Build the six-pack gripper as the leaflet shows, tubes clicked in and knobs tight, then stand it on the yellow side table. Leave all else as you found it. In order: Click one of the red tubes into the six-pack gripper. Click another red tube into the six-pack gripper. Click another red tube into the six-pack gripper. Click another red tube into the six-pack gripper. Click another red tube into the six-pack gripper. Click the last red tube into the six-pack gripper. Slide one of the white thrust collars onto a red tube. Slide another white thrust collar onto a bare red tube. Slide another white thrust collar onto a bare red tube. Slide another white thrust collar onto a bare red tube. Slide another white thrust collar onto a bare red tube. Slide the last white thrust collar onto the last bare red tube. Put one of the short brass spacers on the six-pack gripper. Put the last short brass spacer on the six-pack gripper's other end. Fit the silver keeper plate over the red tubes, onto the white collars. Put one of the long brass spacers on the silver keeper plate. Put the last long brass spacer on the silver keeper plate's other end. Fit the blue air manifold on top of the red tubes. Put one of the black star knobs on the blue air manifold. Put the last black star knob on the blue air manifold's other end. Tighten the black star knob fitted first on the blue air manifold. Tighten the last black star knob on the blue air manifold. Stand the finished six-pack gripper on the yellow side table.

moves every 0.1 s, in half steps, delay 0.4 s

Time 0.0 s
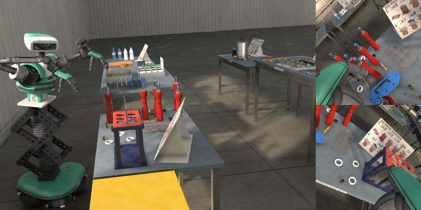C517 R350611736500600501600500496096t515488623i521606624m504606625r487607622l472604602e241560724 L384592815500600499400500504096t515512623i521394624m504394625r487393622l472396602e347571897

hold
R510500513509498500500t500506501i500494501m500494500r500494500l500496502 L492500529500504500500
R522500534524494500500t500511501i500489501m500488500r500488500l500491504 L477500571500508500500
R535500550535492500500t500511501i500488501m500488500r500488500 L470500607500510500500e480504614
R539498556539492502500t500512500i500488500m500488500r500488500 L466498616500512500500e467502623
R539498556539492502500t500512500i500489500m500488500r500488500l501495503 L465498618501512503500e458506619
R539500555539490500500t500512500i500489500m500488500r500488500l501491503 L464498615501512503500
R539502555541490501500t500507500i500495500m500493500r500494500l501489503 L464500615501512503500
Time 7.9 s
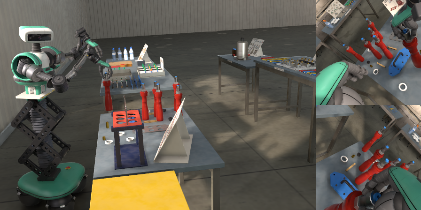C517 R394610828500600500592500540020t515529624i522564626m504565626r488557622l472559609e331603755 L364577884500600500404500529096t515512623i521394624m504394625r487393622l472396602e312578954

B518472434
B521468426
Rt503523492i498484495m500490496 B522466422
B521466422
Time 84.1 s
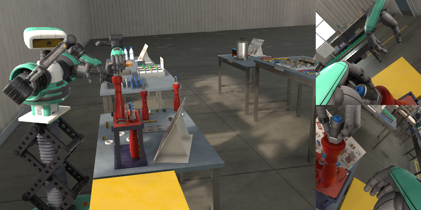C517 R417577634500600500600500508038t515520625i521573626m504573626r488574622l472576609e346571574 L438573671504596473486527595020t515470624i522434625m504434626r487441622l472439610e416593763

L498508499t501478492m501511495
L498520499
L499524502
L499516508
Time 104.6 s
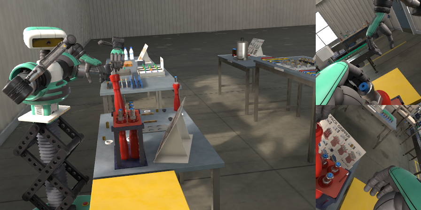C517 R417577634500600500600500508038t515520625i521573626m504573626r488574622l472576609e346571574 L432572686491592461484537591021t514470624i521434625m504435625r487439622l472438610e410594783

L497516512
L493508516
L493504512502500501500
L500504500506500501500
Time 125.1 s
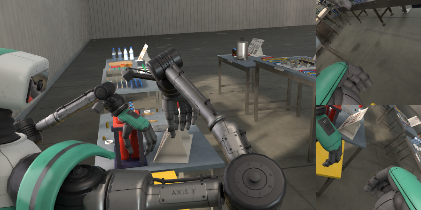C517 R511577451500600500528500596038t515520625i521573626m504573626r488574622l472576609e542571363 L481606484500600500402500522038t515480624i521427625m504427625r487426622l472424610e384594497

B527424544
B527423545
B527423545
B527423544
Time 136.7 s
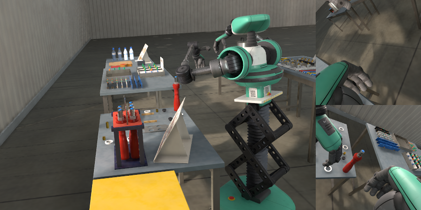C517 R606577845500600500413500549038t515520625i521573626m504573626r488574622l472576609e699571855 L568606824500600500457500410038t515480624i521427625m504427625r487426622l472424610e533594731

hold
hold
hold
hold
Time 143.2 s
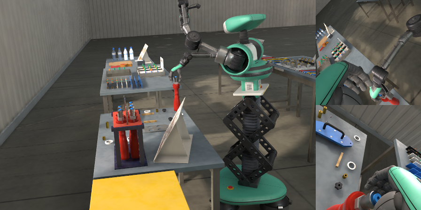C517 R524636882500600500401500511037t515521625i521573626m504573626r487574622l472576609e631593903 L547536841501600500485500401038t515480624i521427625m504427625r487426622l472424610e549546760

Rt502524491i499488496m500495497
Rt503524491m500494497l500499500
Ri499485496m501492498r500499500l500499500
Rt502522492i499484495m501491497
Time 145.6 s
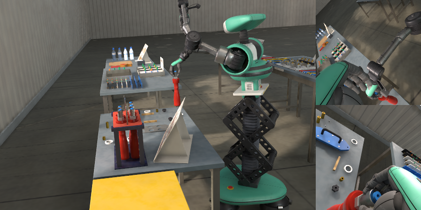C517 R525625882500600500401500511020t515531624i521566626m504566625r488561622l473563609e630588904 L547536841501600500485500401046t515484625i521421627m504424626r487429621l473425609e549546760

Ll500500485
Li500499500r500500498
R500472500 Lt500495501i500509501m500505500r500500498l500500497
R500432500 Lt500489501i500515501m500511500
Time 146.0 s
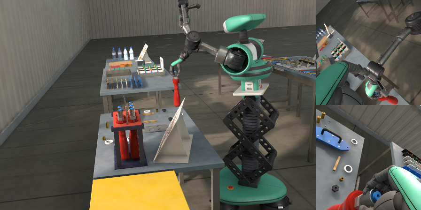C517 R525625882500600500401500511020t515531624i521566626m504566625r488561622l473563609e630588904 L547536842501600500485500401096t515510624i523396625m506397626r490461575l480461575e549546760

R501394498 Lt500488501i500514501m500512500
R503384497 Lt500487500i500504500m500511500
R503382497 Lt500495500i500504500m500505500
R501384498e478448490 Lt500495500m500505500
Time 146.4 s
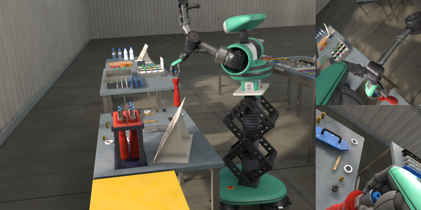C517 R524622882500600500401500511020t515531624i521566626m504566625r488561622l473563609e630586904 L547536842501600500485500401096t515510624i523400625m506397625r490460567l479461560e549546760

R501384498e475442487 Lt500495501i500503500m500502500
R501384498e479444484 Lt501486500i500505500m500506499r500500498l500499498
R503384499 Lt500499500i501500500m500501500r499500500l500499500
R503382499 Lt500503500i500499500r500500501
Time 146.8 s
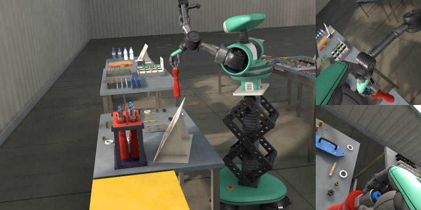C517 R525603882500600500401500511020t515531624i521566626m504566625r488561622l473563609e627580903 L547536841501600500485500401073t515497624i523409626m506409625r490460566l479461560e549546760

R502384496 Lr500500501l500500501
R501384498t502521493
R501386498
R503384499
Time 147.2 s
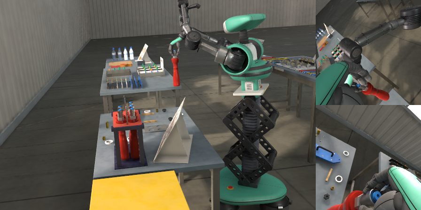C517 R524580882500600500401500511020t515531624i521566626m504566625r488561622l473563609e623569900 L547536842501600500485500401059t515488625i524414626m506413625r490460565l479461559e549546760

R503384497
R502384496
R502408496 L498522499
R502450496 L491564500
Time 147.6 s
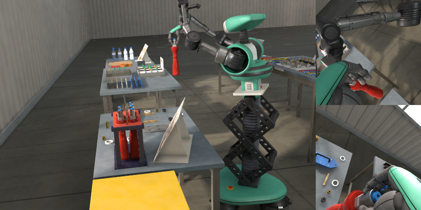C517 R524555882500600500401500511020t515531624i521566625m504566625r488561622l473563609e616554891 L547536842501600500485500401068t515494625i523412626m506412625r490460566l478461560e549546760

R500486500 L483600504500498500500
L482614507
L484614506e473566466
R502496501 L485612504
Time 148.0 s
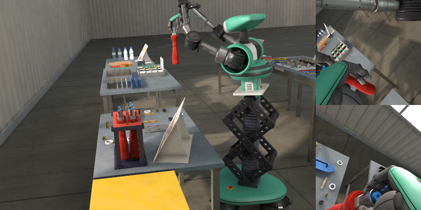C517 R525535882500600500401500511021t515530624i521566625m504566625r488561622l473563609e612542879 L547539842500600500485500401068t515494625i523412626m506412625r490460566l478461560e547550758

L486610502
L486612502
L486612502500498500500
L485612504
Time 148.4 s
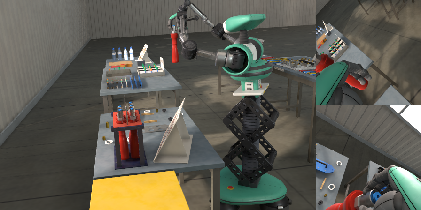C517 R524535882500600500401500511021t515530624i521566625m504566625r488561622l473563609e612541879 L543561843500600500486500401068t515494625i523412626m506412625r490460566l478461560e541564752

L485610504
L485610504e499550478
L485610504
L485612504
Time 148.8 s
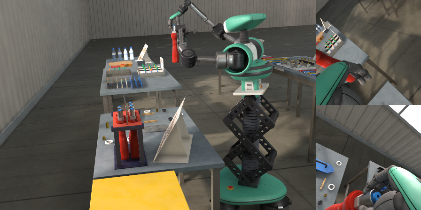C517 R524535882500600500401500511021t515530624i521566625m504566625r488561622l473563609e612541879 L540584844500600500487500401068t515494625i523412626m506412625r490460566l478461560e540577747

L485610504
L485612504500498500500
L483612504
L483612504e510542491
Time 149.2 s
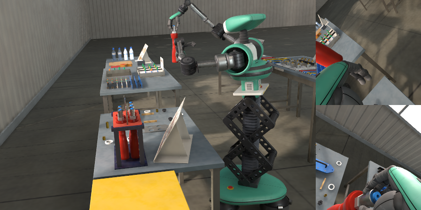C517 R524535882500600500401500511021t515530624i521566625m504566625r488561622l473563609e612542879 L537603845500600500487500401068t515494625i523412626m506412625r490460566l478461560e540585744

Re505496502 L485610504e511538496
L485610504
L485610504
L485612504501498503500
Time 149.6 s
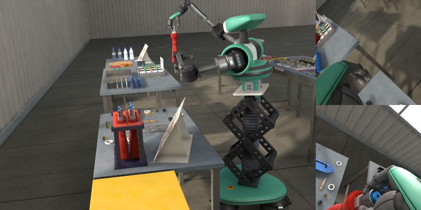C517 R524535882500600500401500511021t515530624i521566625m504566625r488561622l473563609e612542879 L533629846501600500488500401068t515494625i523412626m506412625r490460566l478461560e542597742

L485612504
L485612504
L488602503
L492588503e519528517
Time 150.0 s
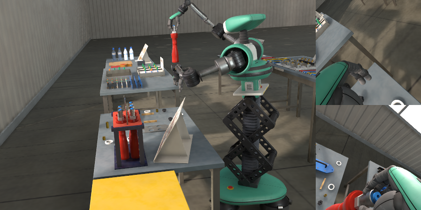C517 R524535882500600500401500511021t515530624i521566625m504566625r488561622l473563609e612541879 L530651847500600499488499401068t515494625i523412626m506412625r490460566l478461560e545606743

L499560502e512516512
L500528500
hold
hold
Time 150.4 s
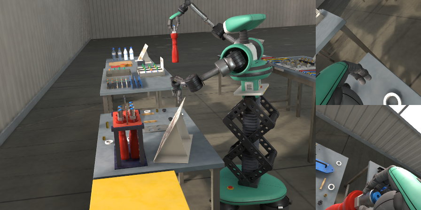C517 R524535882500600500401500511021t515530624i521566625m504566625r488561622l473563609e612541879 L527673847500600499489499401068t515494625i523412626m506412625r490460566l478461560e549614746

hold
hold
L504532502
L507564505
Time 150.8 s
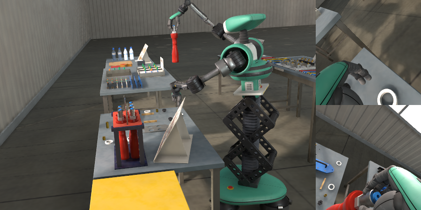C517 R524535882500600500401500511021t515530624i521566625m504566625r488561622l473563609e612541879 L527679848500600500489500401068t515494625i523412626m506412625r490460566l478461560e550614747

L507580503
L505566504
L502548501
L502532501
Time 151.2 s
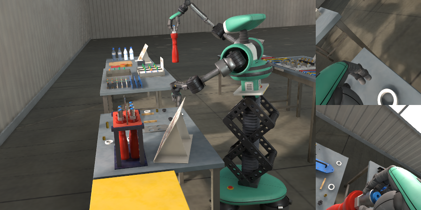C517 R524535882500600500401500511021t515530624i521566625m504566625r488561622l473563609e612541879 L527680848499600500489500401068t515494625i523412626m506412625r490460566l478461560e550615748

L500516500
hold
L502506496500500500500t500501500
Lt500496500i500503500m500502500r500500499l500500499
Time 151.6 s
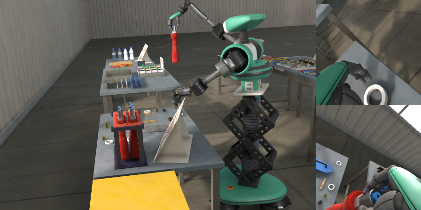C517 R524535882500600500401500511021t515530624i521566625m504566625r488561622l473563609e612541879 L528695848500600500489500401068t515494625i523412626m506412625r490460566l478461560e555621753

Lt501491500i500505500m500505500r500500497l501500497
L502504496t501485499i500508500m500509499
L502502496t501483499i500508500m500510499r500500497
L501500498t501483498i500509499m500509499r500500497l501500498
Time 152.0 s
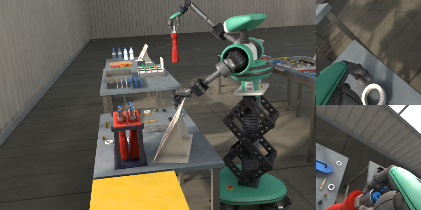C517 R525535882500600500401500511021t515530624i521566625m504566625r488561622l473563609e612541879 L528696849500600500489500401067t515494625i523412626m506412625r490460566l478461560e555621753

Lt501485498i499510499m500510499l500500498
Lt500486498i499510499m500511499r500500497l500500498
Li499510499r500500497l500500498
Lt500485497l500499498
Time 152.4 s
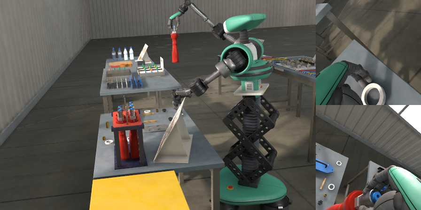C517 R525535882500600500401500511021t515530624i521566625m504566625r488561622l473563609e612541879 L528696848500600500489500401048t516482624i523419626m506421624r490460563l479461557e555621753

Lt500484497r500499497l500499498
Ll500499498
hold
hold
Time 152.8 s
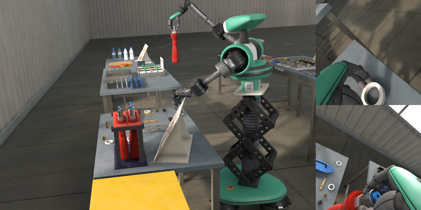C517 R525535882500600500401500511021t515530624i521566625m504566625r488561622l473563609e612541879 L528696849500600500489500401045t516483624i523422625m506424625r490460559l479460554e555621753

Lr499499499l500499499
hold
L501498498
L501492498r500498499
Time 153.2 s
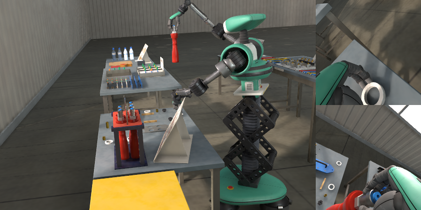C517 R524535882500600500401500511021t515530624i521566625m504566625r488561622l473563609e612541879 L528696848500600500489500401044t515482624i523422625m506424625r490459557l478459552e555621753

L501480498
L500454500
L502420501e474468475
L502394501
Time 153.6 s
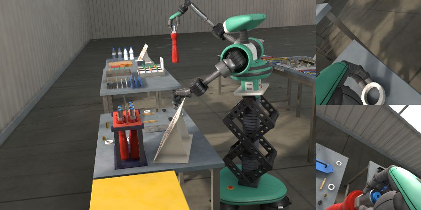C517 R524535882500600500401500511021t515530624i521566625m504566625r488561622l473563609e612541879 L528696848500600500489500401045t515482624i523422625m506424625r490458556l478458551e555621752

L500382500
L500382500
L500380500
L500380500
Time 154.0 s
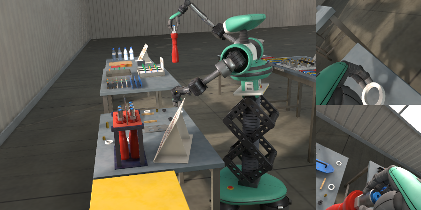C517 R524535882500600500401500511021t515530624i521566625m504566625r488561622l473563609e612541879 L528687848500600500489500401045t515482624i523422625m506424625r490457556l478458551e552618749

L502380501e476450494
L501380498e478448499
L501380498e481448503
L500380500e484450506
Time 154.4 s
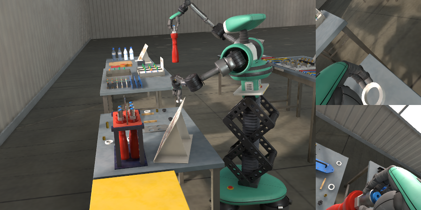C517 R524535882500600500401500511021t515530624i521566625m504566625r488561622l473563609e612541879 L528661848499600500489500401044t515482624i523422625m506424625r490457556l478458551e546608744

L500382500
L502380501
L502380501
L500380500
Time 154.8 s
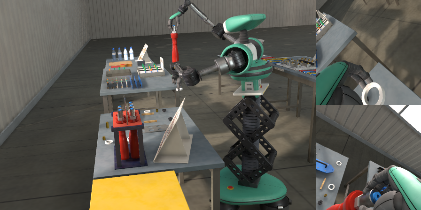C517 R524535882500600500401500511021t515530624i521566625m504566625r488561622l473563609e612541879 L528637848499600500489500401044t515482624i523422625m506424625r490457556l478458551e542598744

L500380500
L501404498t501484497i500508499m500509497e497448516
L503450499
hold
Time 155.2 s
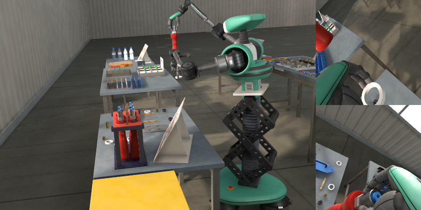C517 R524535882500600500401500511021t515530624i521566625m504566625r488561622l473563609e612541879 L528614848500600500489500401044t515482624i523422625m506424625r490457556l478458551e540588747

L500502500
hold
hold
B498503502
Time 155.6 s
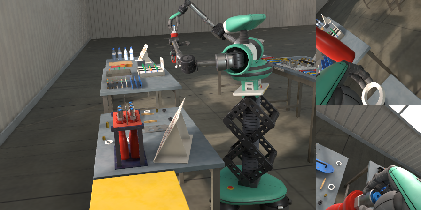C517 R525535882500600500401500511021t515530624i521566625m504566625r488561622l473563609e612541879 L528598848500600500489500401044t515482624i524422625m506424625r490457556l478458551e540581749

B494507505
B489514509
B485519513
B480525517
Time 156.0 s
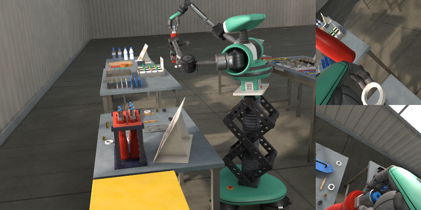C517 R524535882500600500401500511021t515530624i521566625m504566625r488561622l473563609e612541879 L528598848500600500489500401044t516483624i524422625m506424625r490457556l478458551e540581749

B476529520
B473534523
B470538525
B467541528
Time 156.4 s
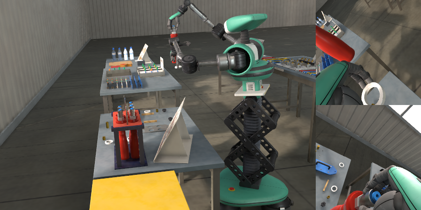C517 R523535875500600500400500509020t515530624i521566625m504566625r488561622l473563609e611541872 L527599841500600500491500400044t516483624i524422625m506424625r490457556l478458551e542581741

B464543529
B463545531
Rt503521493i500484494m500492497 B463546531
B463546531
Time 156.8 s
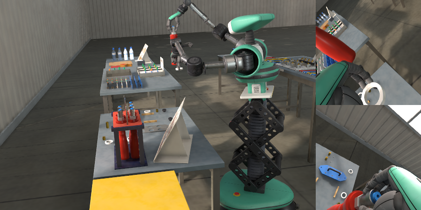C517 R522535847500600500400500502021t515530624i521565625m504566625r488561622l473563609e610541848 L528599813500600500498500400044t516483624i524422625m506424625r490457556l478458551e551581712

B463545530
B465543530
B467541528
B469538526
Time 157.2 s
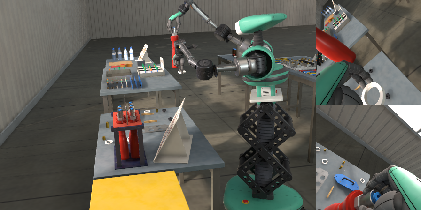C517 R523535813500600500400500493020t515530624i522565625m504566625r488561622l473563609e610541822 L532598780500600500507500400044t516483624i524422625m506424625r490457556l478458551e563581681

B472535523
B476530521
B480525517
B484519513
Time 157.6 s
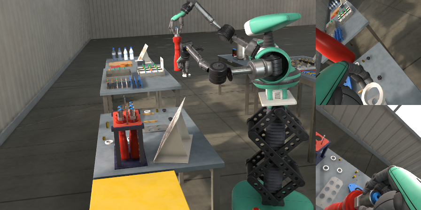C517 R526535785500600500401500486020t515530624i522564625m503565625r488561622l473563609e611541804 L537598753500600500514501401044t516483624i524422625m506424625r490457556l478458551e574581660

B489514509
L500500504498500499500 B494508505
B498504502
L498500504 B499503499
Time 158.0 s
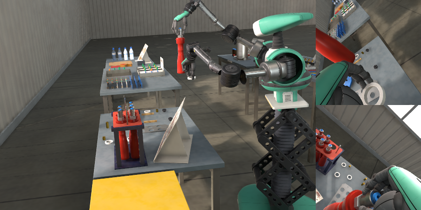C517 R530535760500600501402500480020t515530624i522564625m503565625r488561622l473563609e615541784 L544598729500600501520501402044t516483624i524422625m506424625r490457556l478458551e586581638

B499505498
B498509496
B497512495
B496516493
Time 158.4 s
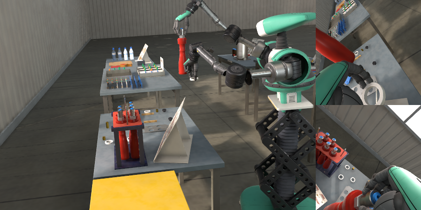C517 R531535756500600500402500479020t515530624i522564625m503565625r488561622l473563609e615541781 L545598725500600500521500402044t516483624i524422625m506424625r490457556l478458551e588581635

B496519493
B495523491
B494525489
B493528488
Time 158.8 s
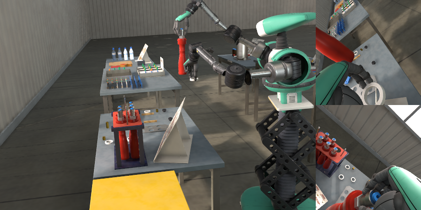C517 R532535754500600500402500480020t515530624i522564625m503565625r488561622l473563609e617541777 L546598723500600500520500402044t516483624i524422625m506424625r490457556l478458551e588581632

B492531487
B492535486
B491538485
B491540484
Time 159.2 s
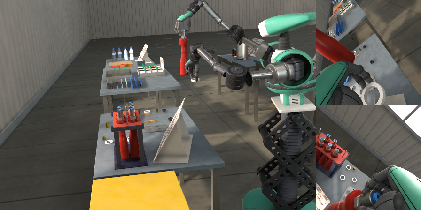C517 R534535748500600500402500483020t515530624i522564625m503565625r488561622l473563609e620541769 L547598717500600500517500402044t516483624i524422625m506424625r490457556l478458551e587581624

B490542483
B490545481
B489548481
B489550480
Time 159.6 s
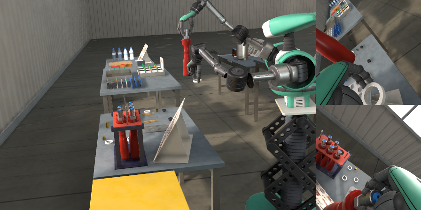C517 R538535739500600500401500486020t515530624i522564625m503565625r488561622l473563609e624541756 L549598707500600500514500401044t516483624i524422625m506424625r490457556l478458551e585581613

Rt504522492i498485495m501494498 B488552479
B488554478
B487556477
B487557477
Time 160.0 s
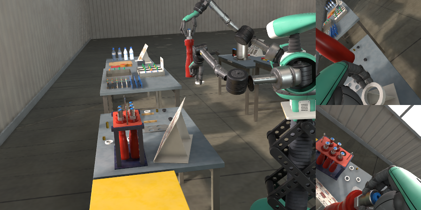C517 R542535728500600500400500491020t515530624i522564625m503565625r488561622l473563609e629541740 L551598695500600500508500400044t516483624i524422625m506424625r490457556l478458551e582581599

B486559476
B487560476
B486561475
B486562475
